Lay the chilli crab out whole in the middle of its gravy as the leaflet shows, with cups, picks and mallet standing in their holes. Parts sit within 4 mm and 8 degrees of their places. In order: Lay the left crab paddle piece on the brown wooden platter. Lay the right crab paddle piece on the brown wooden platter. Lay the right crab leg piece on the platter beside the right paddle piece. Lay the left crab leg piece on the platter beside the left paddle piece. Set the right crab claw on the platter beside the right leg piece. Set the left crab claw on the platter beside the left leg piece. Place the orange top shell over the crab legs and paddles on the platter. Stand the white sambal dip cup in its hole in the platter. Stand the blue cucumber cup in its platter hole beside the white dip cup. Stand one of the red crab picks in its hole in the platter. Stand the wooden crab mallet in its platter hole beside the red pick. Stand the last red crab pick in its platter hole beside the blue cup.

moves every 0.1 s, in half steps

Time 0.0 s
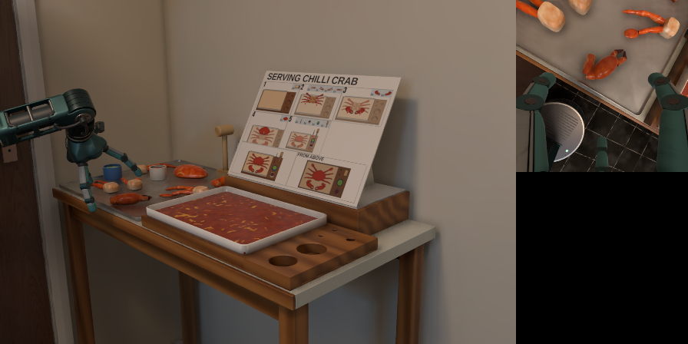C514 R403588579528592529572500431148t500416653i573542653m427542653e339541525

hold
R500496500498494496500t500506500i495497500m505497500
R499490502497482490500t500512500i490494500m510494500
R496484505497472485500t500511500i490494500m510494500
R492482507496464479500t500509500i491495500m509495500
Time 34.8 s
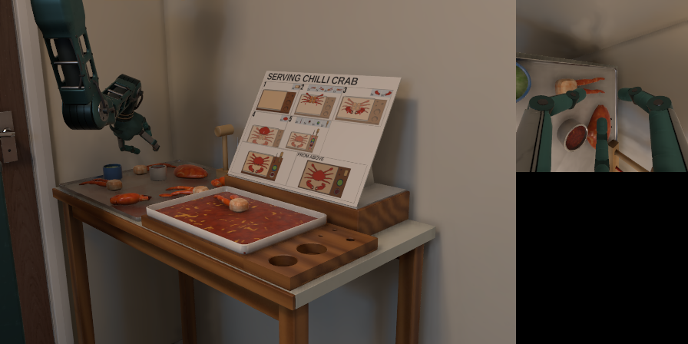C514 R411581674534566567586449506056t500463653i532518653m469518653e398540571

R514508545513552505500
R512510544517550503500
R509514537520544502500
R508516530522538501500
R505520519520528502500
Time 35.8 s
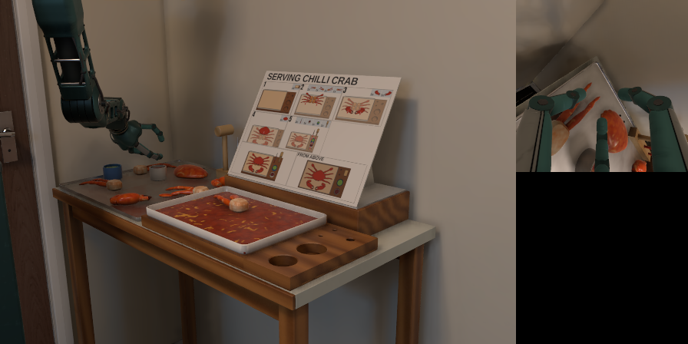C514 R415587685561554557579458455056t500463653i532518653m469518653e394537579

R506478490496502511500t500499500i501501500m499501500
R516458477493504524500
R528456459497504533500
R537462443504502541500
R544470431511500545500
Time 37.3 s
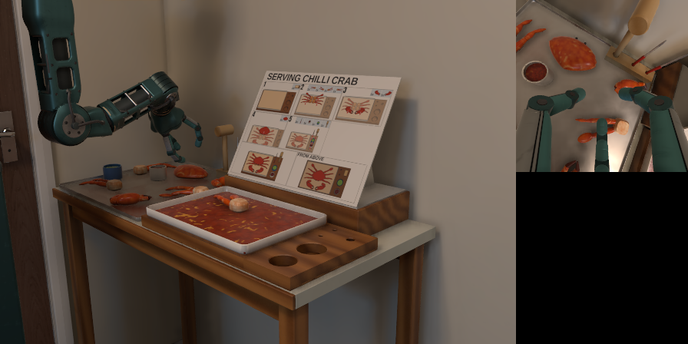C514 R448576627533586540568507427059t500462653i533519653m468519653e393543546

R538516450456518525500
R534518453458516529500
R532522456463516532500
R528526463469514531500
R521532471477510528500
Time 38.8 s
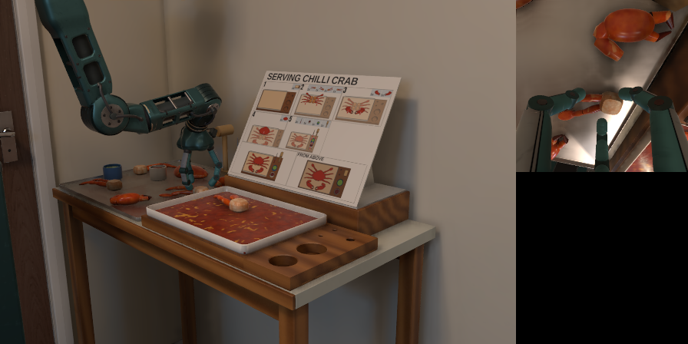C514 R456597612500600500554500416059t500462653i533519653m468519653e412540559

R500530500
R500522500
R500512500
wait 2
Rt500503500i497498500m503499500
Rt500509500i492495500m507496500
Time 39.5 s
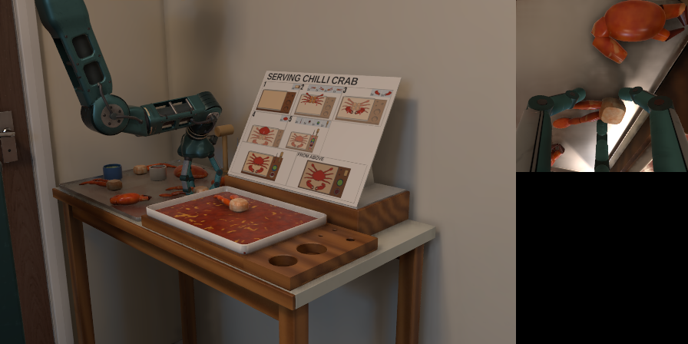C514 R456601613500600500554500416058t500463653i533519653m468519653e412540559

Rt500513500i489493500m511494500
Rt500513500i489493500m511494500
Rt500510499i498499499m501499499
Rt500503497i493496496m508496496
Rt500505496i487493493m515491493
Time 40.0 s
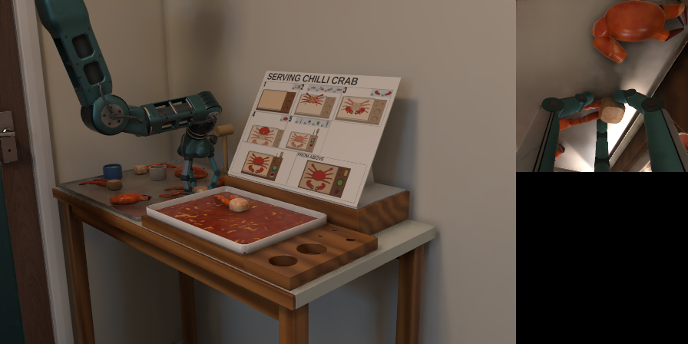C514 R456601613500600500554500416040t500476653i525514653m472516653e412540559

Rt500507495i483491492m520489491
Ri485492494
Rt500506498i485493494m518491493
R500498500i485493494m518491493
R500490500i485494494m518491493
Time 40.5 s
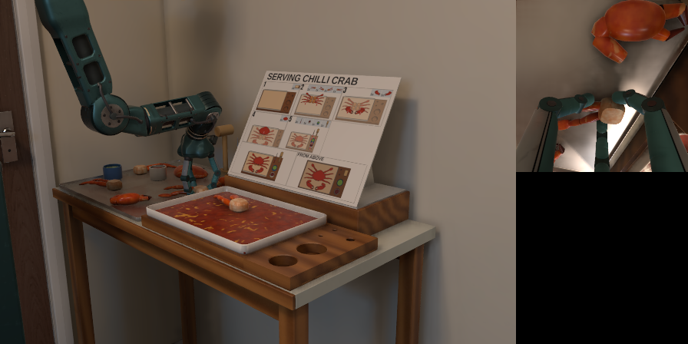C514 R456601613500600500554500416037t500478650i523513652m473516653e412540559

R500480500i485494494m518491493
R500470500i485494494m518491493
R500464500i485495494m518491493
R500464500t500504498i484495494m518491493
R500470500i484495494m519491493
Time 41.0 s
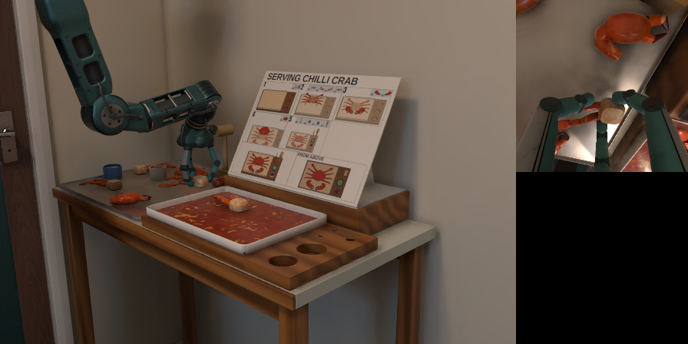C514 R456593613500600501554500416037t500478650i523513652m473516653e412540559

R500484500i484496494m519491493
R500494500i484496494m519491493
Rt500504499i484496494m519491493
Ri484497494m519491492
R500498500501500498500i484497494m519492492
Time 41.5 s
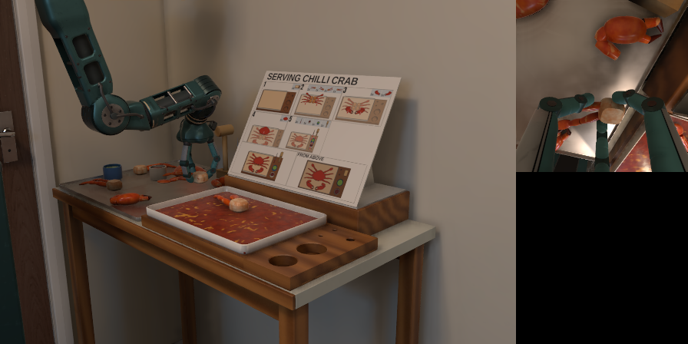C514 R456591613500600500554500416037t500478651i523513652m472516653e412540560

R499482497501494489500i483497494m519492492
R499466495500486479500i483497494m519492492
R501458489500480472500i483497494m519492492
R505454482501474466500t500503499i483498494m519492492
R510458474500470463500i483498494m520492492
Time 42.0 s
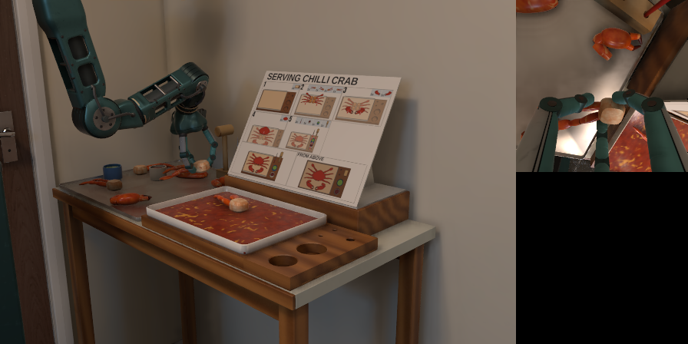C514 R458582610521598503564488424037t500477651i523513652m473516652e407542557

R513462468496466463500i483498494m520492492
R516468463494464462500i483498494m520492492
R519474463493464464500i483498494m520492492
R520478461492464466500i483498494m520492492
R518482460489464466500i483498494m520492492
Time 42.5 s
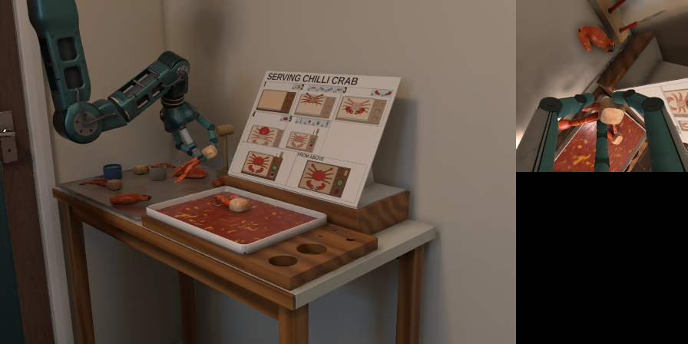C514 R462573602549587510577463447037t500477651i523513652m473516652e398543550

R519486458487462467500t499503499i483498494m520492492
R521488459486460469500t499503499i483498494m520492492
R521490459484460472500t499503499i483498494m520492492
R522492457483460474500t499503499i483498494m520492492
R524494458480458475500t499503499i483498494m520492492
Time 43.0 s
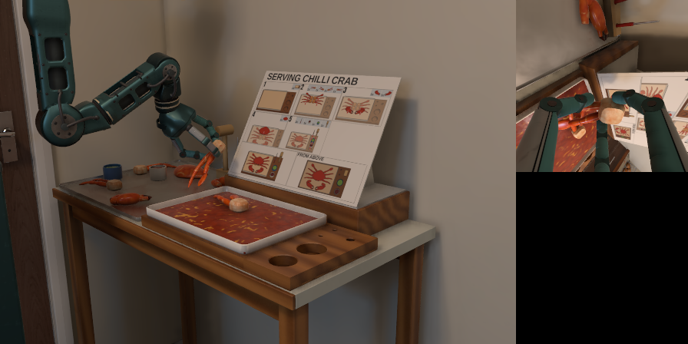C514 R469569589567571523574434487037t500477651i523513652m473516652e390543545

R524494458479458476500t499502499i483498494m520492492
R522496457477458480500t499502499i483498494m520492492
R524498458474458481500t499502499i483498494m521493492
R523498460473458482500t499503499i484498494m521493491
R524500458473458487500t499503499i484498494m521493491
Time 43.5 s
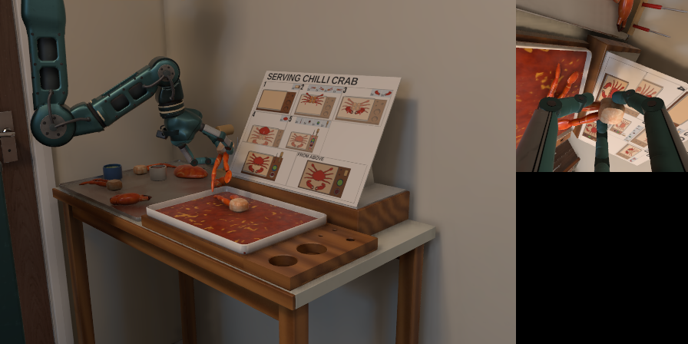C514 R475568577568565536557424531038t500477651i523513652m473516652e388543545

R526500459472458489500t499503499i484498494m521493491
R526500459471458490500t499502499i484498494m521493492
R523502460469458494500t499502499i484498494m521493492
R524504458468458496500t499502499i484498494m521493492
R526506459468460500500i484498495m521493492
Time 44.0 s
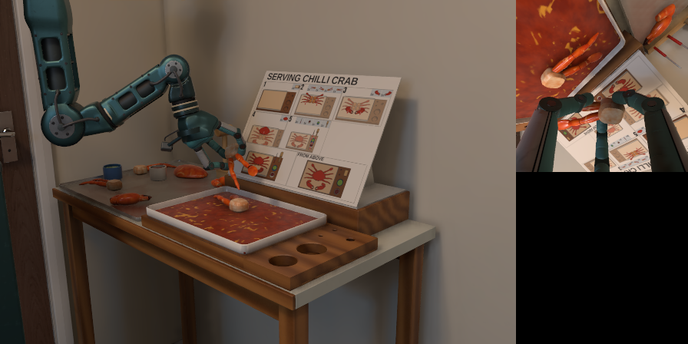C514 R482569566556571542531434569038t500477651i523513652m473516652e395543547

R525506461467460502500t499503500i484498495m521493492
R525506461466460504500t499503500i484498495m521493492
R526508459467462506500t499503499i483498494m521493492
R525510461466462508500t499503499i483498494m521493492
R525512461466462511500t499502499i483498494m521493492
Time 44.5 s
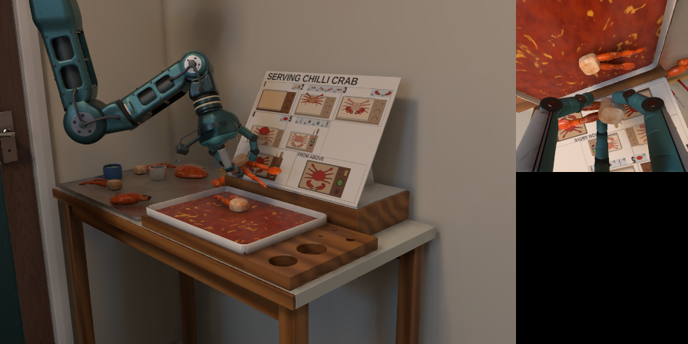C514 R488572554537586535502461592038t500477651i523513652m473516652e407542547

R525516461466464515500t499502499i483498494m521493492
R525518464466466515500t499502499i483498494m521493492
R523522467465466517500t499503499i483498494m521493492
R522526469466468520500t499503499i483498494m521493492
R517528475471472518500t499503499i483498494m521493492
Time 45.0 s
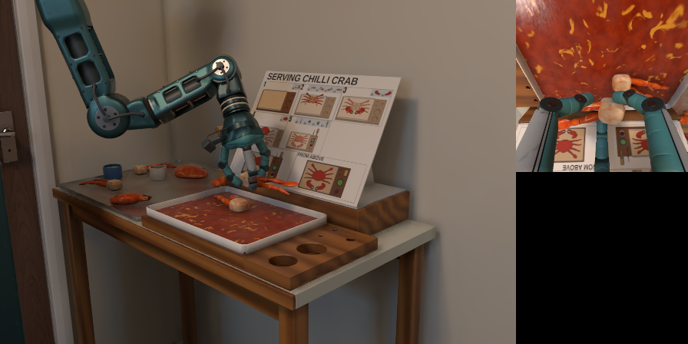C514 R494578544512598514475489596038t500477651i523513652m473516652e420539548

R512528484475476516500t499502499i483498494m521493492
R507528492481484512500t499502499i483498494m521493492
R504526498488490509500t499503499i483498494m521493492
R500516500t499503499i484498494m521493492
Rt499503499i484498494m521493492
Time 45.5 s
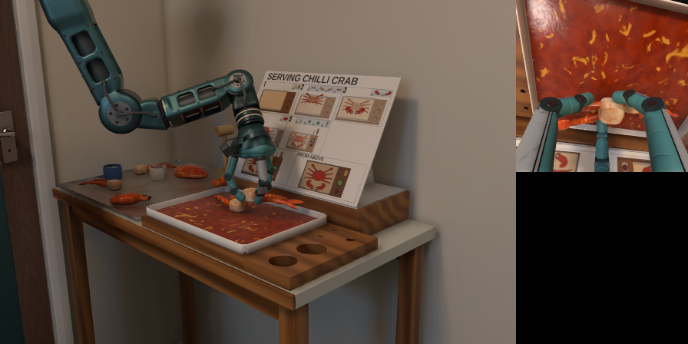C514 R495585541499600500462500592038t500477651i523513652m473516652e424538550

Rt499502499i484498494m521493492
Rt499502499i484498495m521493492
R498502499t499503499i484498495m521493492
R499512497t499503499i484498494m521493492
R499524497499498497500t499503499i484498494m521493492
R498528499t499502499i483498494m521493492
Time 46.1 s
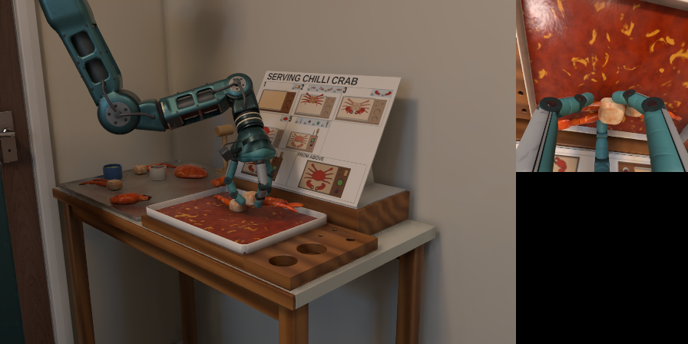C514 R495588540501600500461500592038t500477651i523513652m473516652e423538550

R497528501t499502499i484498494m521493492
R500522500t499503499i484498494m521493492
R500514500t499503499i484498494m521493492
R500506500t499503499i484498495m521493492
R500502500t499502499i484498495m521493492
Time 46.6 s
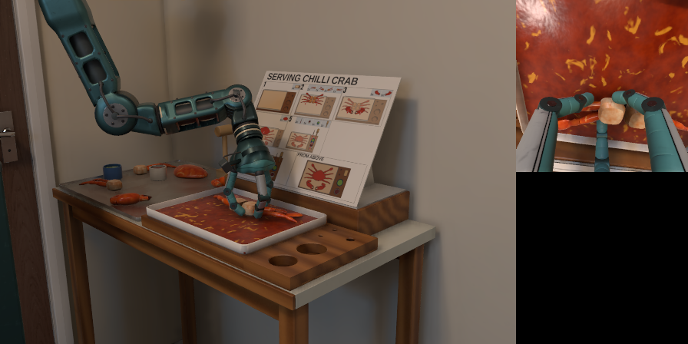C514 R495593540501600500461501592038t500477651i523513652m473516652e422538550

Rt499502499i484498494m521493492
Rt499502499i484498494m521493492
Rt499502499i488497496m516495494
Rt500501500i496499499m506498499
Rt500499500i501500500m499500500
Rt500498500i501501500
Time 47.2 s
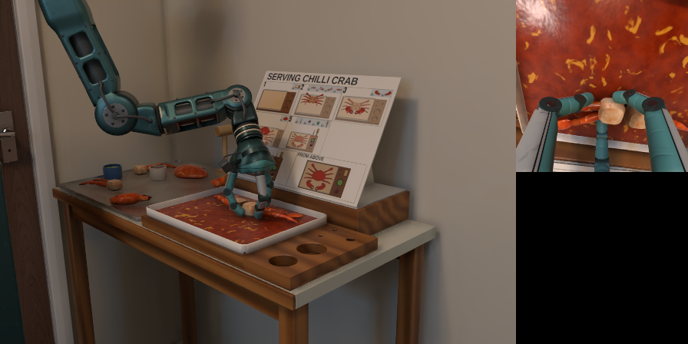C514 R495593540501600500461501592040t500476651i524514652m471517653e422538550

Rt500497500i502501500m499500499
Rt500497500i502501500m499501500
R500500500t500493501i504503500m497502500
Rt500493501m497502500
Rt500494501i503502500m498501500
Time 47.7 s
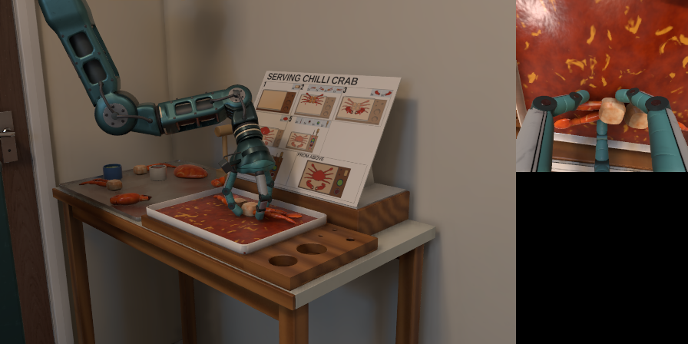C514 R495593540501600500461501592051t500468652i529517652m468519652e422538550

Rm501500500
R500498500m502499500
R500484500t500499500
R500468500
R500460500
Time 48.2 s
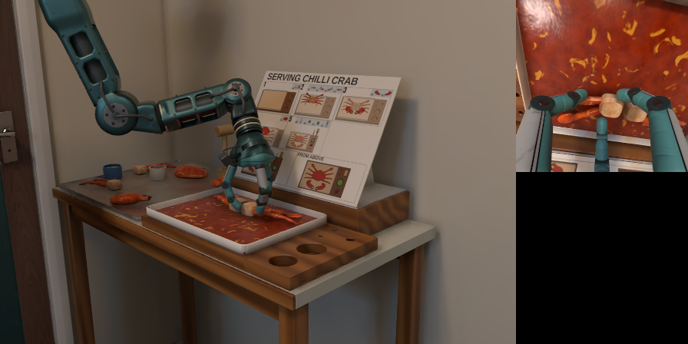C514 R495588540501600500461501592053t500466652i530517652m469518652e422538550

R500460500
R500476500
hold
R500500500
hold
Rt500502500i498499500m502499500
R501496498502494492500t500504500i496498500m504498500
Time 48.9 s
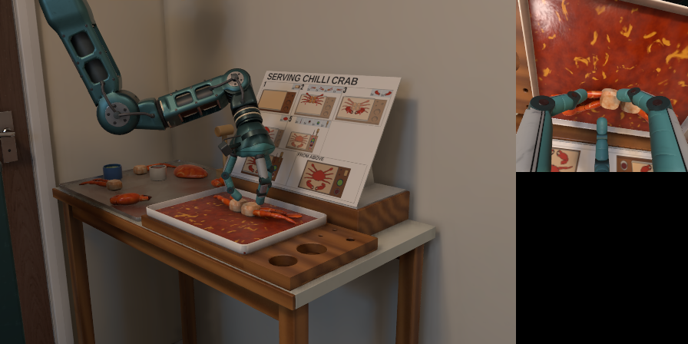C514 R495584540501600500461501592052t500466652i529517652m470517652e423538550

R502492497505488482500m504498500
R500490496506486473500t500504500i496498500m504498500
R499488493505484471500t500499500i499500500m501500500
R502488492504482468500t500503499i495497498m505497498
R504490493503482467500t500501500i499499500m502499500
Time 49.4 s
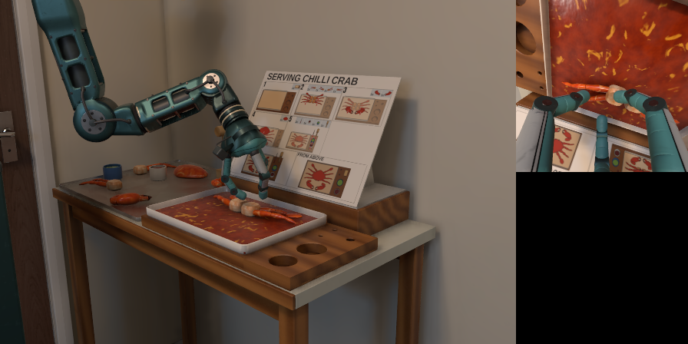C514 R496581539524597506449508586042t500470652i525514652m474515652e409542547

R503490495503482467500i497499499m503498499
R504490493502484469500t500506499i493496498m508496498
R502492492499486469500t500501501i500500501m500500501
R502496492499486469500t500502500i498499500m502499500
R503506495499490477500t500498501i504502502m496502502
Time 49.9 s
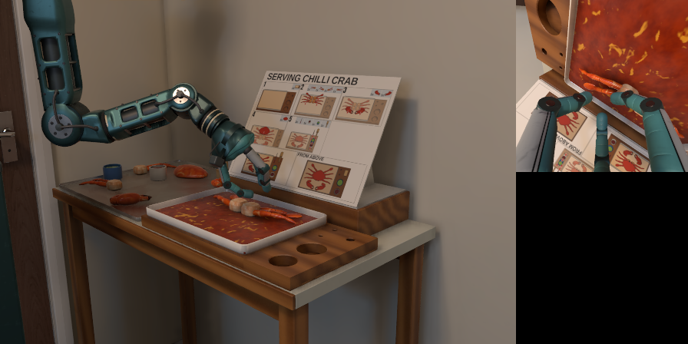C514 R498579537550586512441524577033t500474652i521512651m479512652e393543546

R501514498499494486500
R501510498
hold
hold
hold
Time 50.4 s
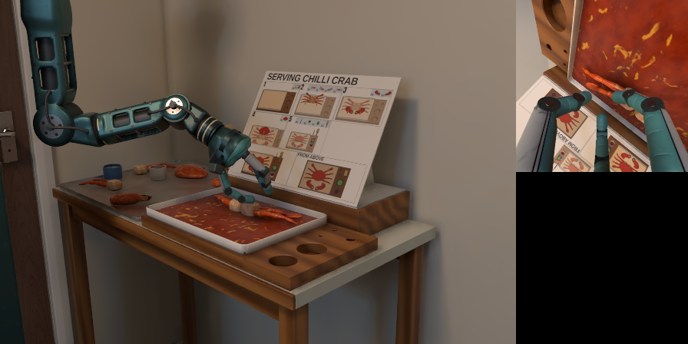C514 R498580537555582513441528576038t500473652i523513652m476514653e390543547

R499514502
R499528502499500497500
R500534500
R500532500
R500526500
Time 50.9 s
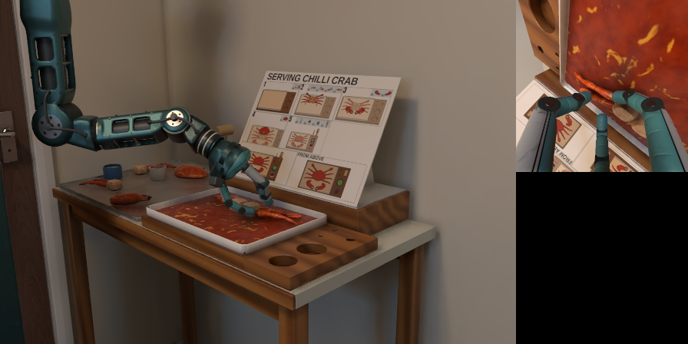C514 R498588537556582512441529575038t500473652i523513652m476514653e390543547

R500520500
hold
R500502500
R502500501
R503500502
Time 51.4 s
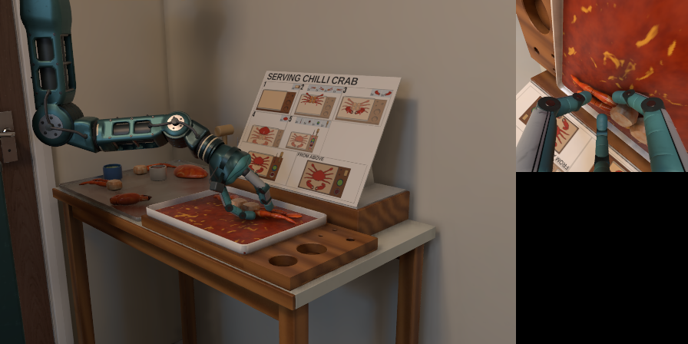C514 R499590537556582512441529575038t500473652i523513652m476514653e390543547

R505500503
R506500501
R504500500
R502500501
R502500501
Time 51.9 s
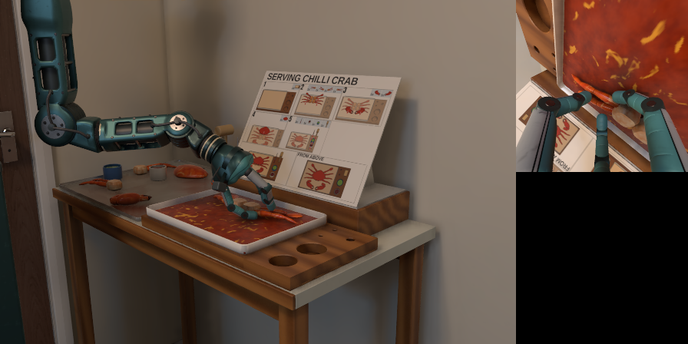C514 R500590538556582512441529575038t500473652i523514652m476514653e391543547

hold
R497500498
R492498498
R494488499
R498476499
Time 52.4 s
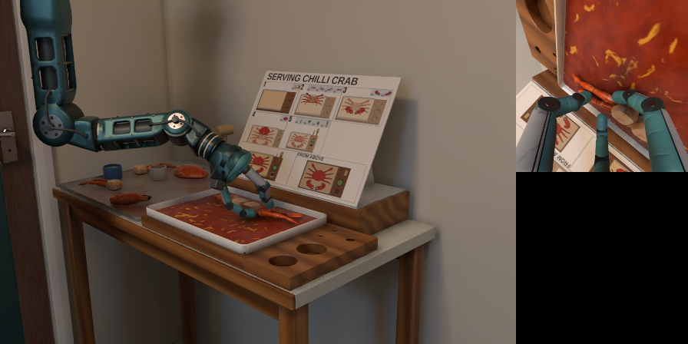C514 R499588537556582512441529575038t500473652i523514652m476514653e390543547

R500462500
R500454500
R500470500
R500490500
hold
hold
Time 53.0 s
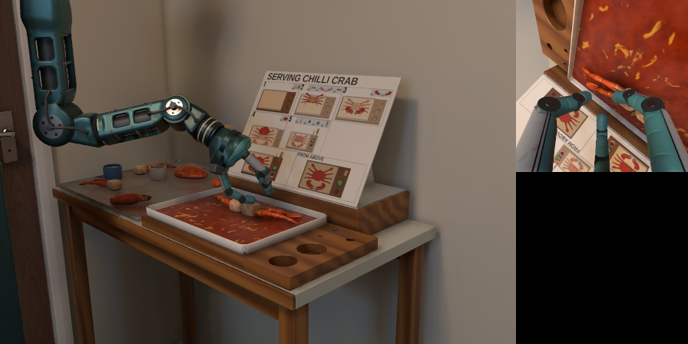C514 R499581537556582512441529575038t500473652i523514652m476514653e390543547

R495484513508510502500t500497500i502501500m498501500
R485468531518520505500t500493500i506504500m494503500
R468466556523528504500
R455470578529536502500
R448476592532538500500
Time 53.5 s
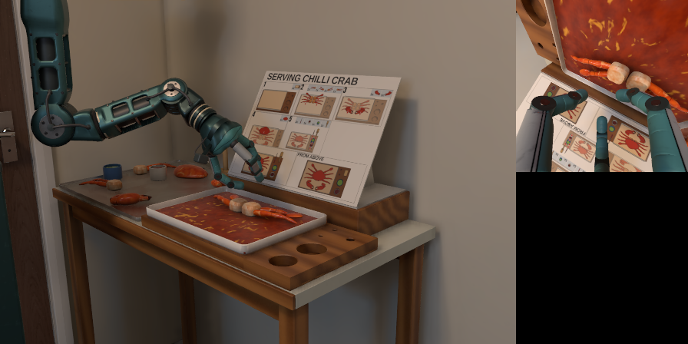C514 R493574549557581514458514590050t500466652i529517653m471517653e388543546

R442482598537538500500
R443488596541536500500
R447492594543532501500
R449496590545528505500
R450498587549524507500
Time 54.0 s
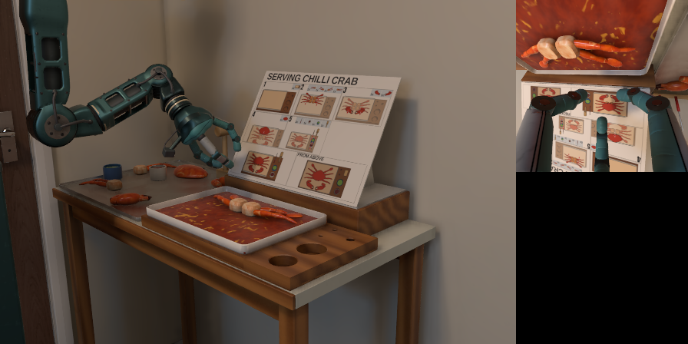C514 R479570573564574522487482598051t500466652i530517653m471517653e388543542

R452500583550522510500
R453500579549520514500
R456500576549518519500
R456500576549516523500
R456502576546516528500
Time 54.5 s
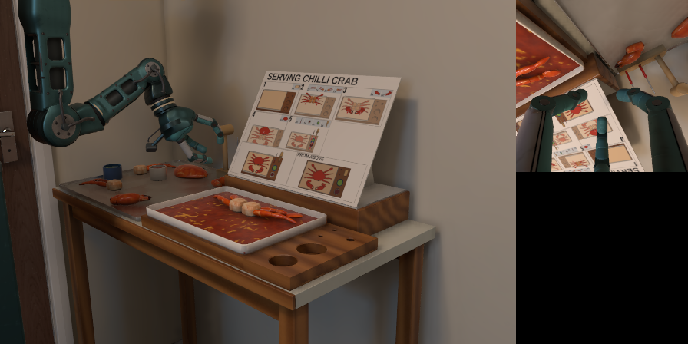C514 R466570597562566543514438577051t500466652i530517653m471517653e389543542

R459502576542514531500
R458502577540514534500
R457502579538516538500
R457502579535516540500
R456504581531518543500
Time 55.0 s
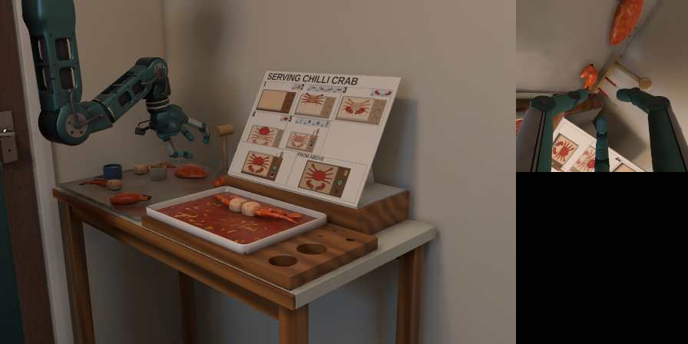C514 R455570616551565556543424549051t500466652i530517653m471517653e394543547

R457504584525520544500
R455504587520522546500
R453506591513526546500
R451508594508528546500
R447508597505532544500
